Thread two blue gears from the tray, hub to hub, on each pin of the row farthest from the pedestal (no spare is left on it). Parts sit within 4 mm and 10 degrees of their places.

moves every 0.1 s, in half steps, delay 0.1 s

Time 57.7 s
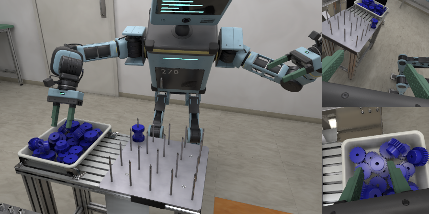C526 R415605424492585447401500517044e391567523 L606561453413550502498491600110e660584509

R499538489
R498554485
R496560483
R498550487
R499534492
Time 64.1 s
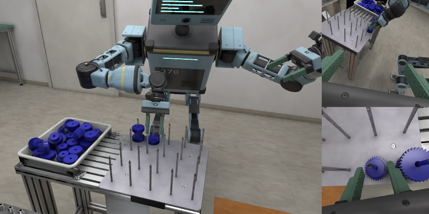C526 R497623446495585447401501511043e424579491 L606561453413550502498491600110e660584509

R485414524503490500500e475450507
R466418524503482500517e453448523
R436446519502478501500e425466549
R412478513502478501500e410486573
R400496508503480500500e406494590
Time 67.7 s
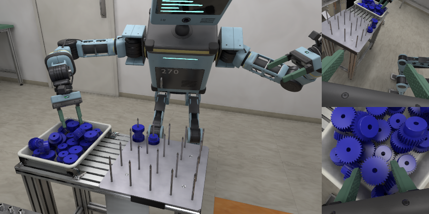C526 R414621453527587459416500446050e383566550 L606561453413550502498491600110e660584509

R500500500500500500490
R500500500500500500490
R500500500500500500490
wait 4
R500484500
R503466500
R518448497
R538438496500504500500
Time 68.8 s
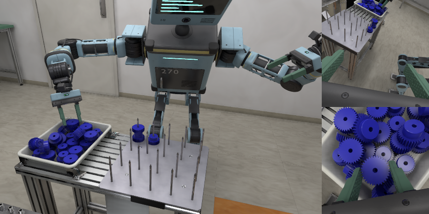C526 R414617453527587459416500446049e383566550 L606561453413550502498491600110e660584509

R565440493500506500500
R582450492500508500500
R591460489500510500500
R594466489500510500500
R599474490500510500500e517494438
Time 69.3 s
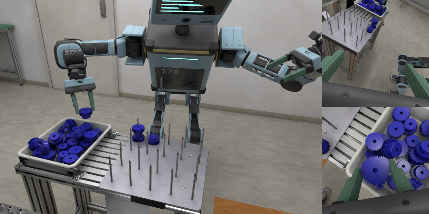C526 R432603451524587457413500451049e384565543 L606561453413550502498491600110e660584509

R600482489501510498500
R600490489501508498500
R601496490500508500500
R601498490498510499500e545500418
R601500490498510499500e550496419
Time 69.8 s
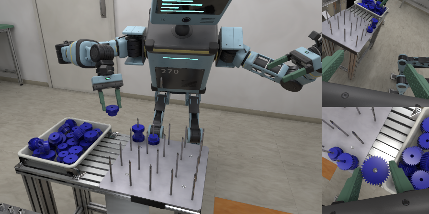C526 R459599448521587456409500459049e391565523 L606561453413550502498491600110e660584509

R601502490500508500500e559498417
R601502490500508500500e565498419
R596502491500508500500
R586502493500508500500
R563500494498506499500
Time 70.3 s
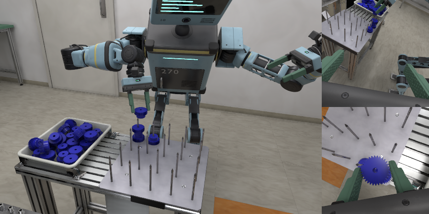C526 R487599446517587454406501467049e408564501 L606561453413550502498491600110e660584509

R541500496498504499500
R520500499
hold
hold
R500510500
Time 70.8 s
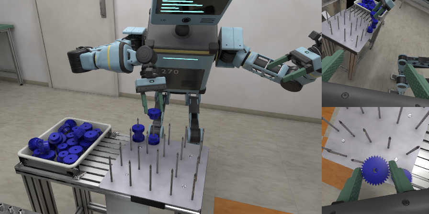C526 R497599445516587453405501470049e416565494 L606561453413550502498491600110e660584509

R500518500
R500522500
R499526502
R499536502
R500546500e502516501
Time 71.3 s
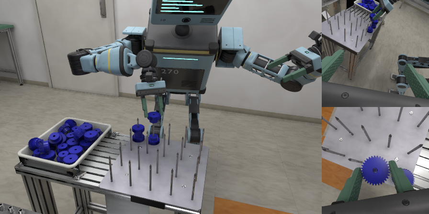C526 R497604445516587453405501470049e416567494 L606561453413550502498491600110e660584509

R500558500
R500562500
R502550501
R502532501
R502516501
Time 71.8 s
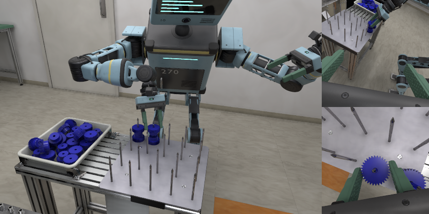C526 R497619445516587454405501470049e415574495 L606561453413550502498491600110e660584509

R500506500502500501510
R500502500502500501507
hold
hold
hold
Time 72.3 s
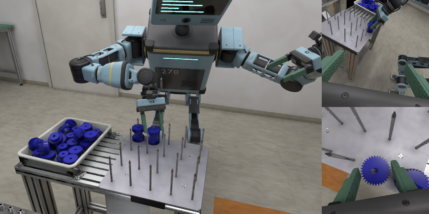C526 R497621445515587454405501470056e416575495 L606561453413550502498491600110e660584509

hold
R499482504
R498462509498502499500
R494440513500506497500
R488430516502512494500e489462504
R477438514504522490500e482468511
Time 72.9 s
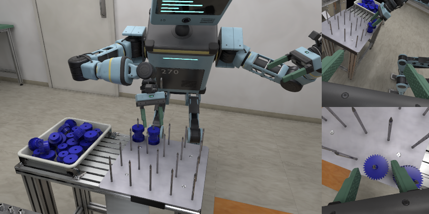C526 R496613447515587453404502472056e415572496 L606561453413550502498491600110e660584509

R465454507503530484500e474482520
R448474499504534483500e461494532
R433490495506534481489e455502543
R427496492504534483500e451506550
R423500491504534483500e454506553
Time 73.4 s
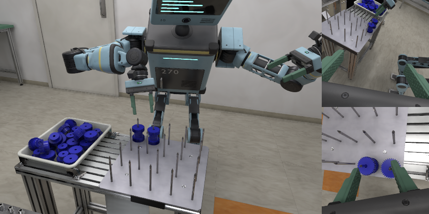C526 R484602448515587453401516499056e406568503 L606561453413550502497491600110e660584509

R423500491504532483500e460504552
R423502491504532483500e462502552
R421500490504534483500
R421502490504534483500
R423502491503532484500
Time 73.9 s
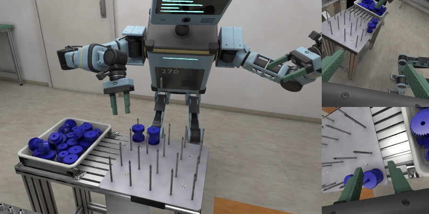C526 R461602445514586452412533533045e393569520 L606561453413550502497491600110e660584509

R423502491503534484500
R423500491504534483500
R420500491504532483500
R421500490504532483500
R423500491504534483500
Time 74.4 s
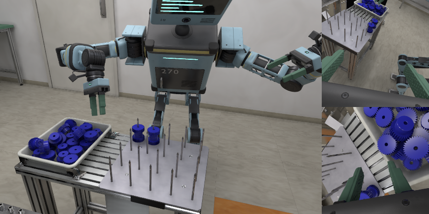C526 R442602443513586451430543557045e388569530 L606561453413550502497491600110e660584509

R427500492505532486500e489490528
R433502492503528487500e490490526
R450500494502522489500
R469500496501514493500
R484500500501506498500
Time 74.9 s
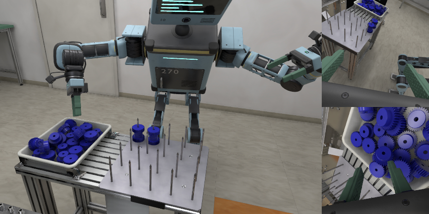C526 R423603440512586451455549575045e386567537 L606561453413550502498491600110e660584509

hold
R500500500500500500500
hold
R501504498
R502520494
R504538490
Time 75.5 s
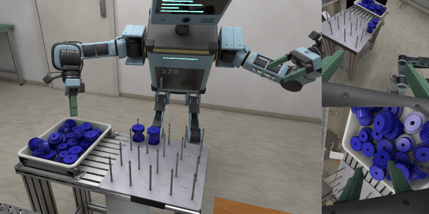C526 R421603440512586451458549576045e385567538 L606561453413550502498491600110e660584509

R505552486
R506560484
R505552486
R502534491
R501518496
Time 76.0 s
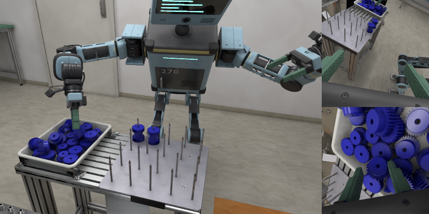C526 R423617436512586451458549576045e387572534 L606561453413550502498491600110e660584509

hold
hold
R500500500500500500460
R500500500500500500460
R500500500500500500460
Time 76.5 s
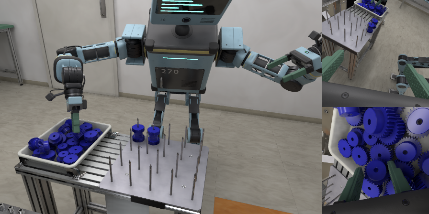C526 R423618436512586451458549576035e387573534 L606561453413550502498491600110e660584509

hold
hold
hold
R500482500
R504462501
R523446501498494506500
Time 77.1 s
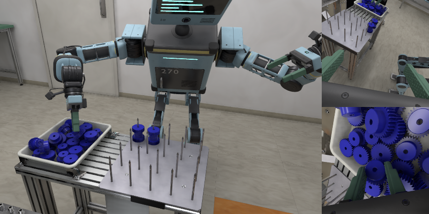C526 R423616436512586451458549576034e387572534 L606561453413550502498491600110e660584509

R548444502496486510500e506482478
R575450502496480517500
R592458504494474522500
R600466505495472524500
R600474505495472524500
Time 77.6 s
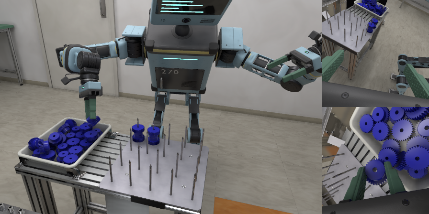C526 R441603437508586449439545565034e389569527 L606561453413550502498491600110e660584509

R602482504495472524500e535492435
R605488504493472523500e544490432
R605492504493472523500e555494428
R605496504496472523500e560496428
R607500505496472523500e569492427
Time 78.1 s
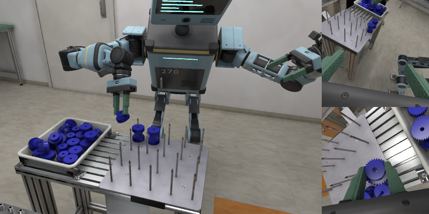C526 R469599438502584445415531543034e401568508 L606561453413550502498491600110e660584509

R607500505493472523500e573490431
R607500505493472523500e581488435
R605498504493472523500e584486440
R602500504494472522500e586486447
R592500504496474520500
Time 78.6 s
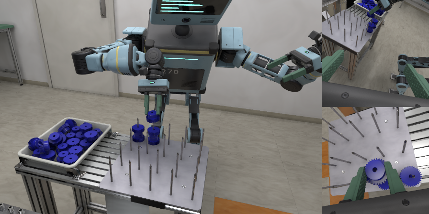C526 R498599440499580441402511518034e422565490 L606561453413550502498491600110e660584509

R570500502495480514500
R546498503496488510500
R523500501
R507500501
hold
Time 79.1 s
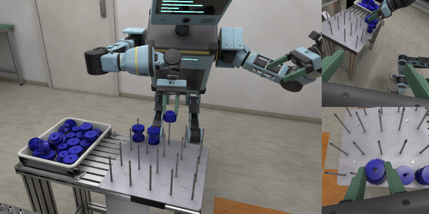C526 R512599440498579438400501505034e437562483 L606561453413550502498491600110e660584509

hold
R500504500496500499500
R500510500491500498500
R500516500493500496500
R502516501494500498500
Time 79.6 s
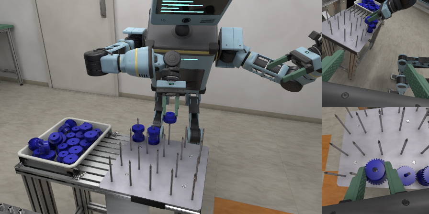C526 R512600440499576435400503505034e436563483 L606561453413550502498491600110e660584509

R500518500
R500524500
R500534500
R500546500
R500560500e500528503
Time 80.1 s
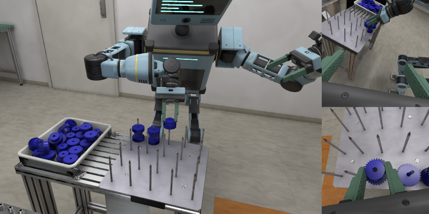C526 R512608440499575434400504505034e436568483 L606561453413550502498491600110e660584509

R500570500e499532504
R502570501e499534504
R502562501
R502544501
R500530500
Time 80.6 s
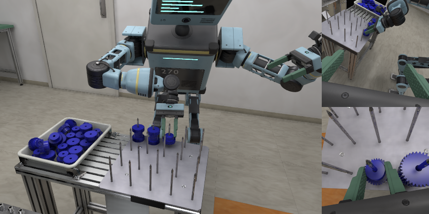C526 R512625440499575434400504505034e436577484 L606561453413550502497491600110e660584509

R500516500500498500500
R500506500500498500510
R500500500500500500507
hold
hold
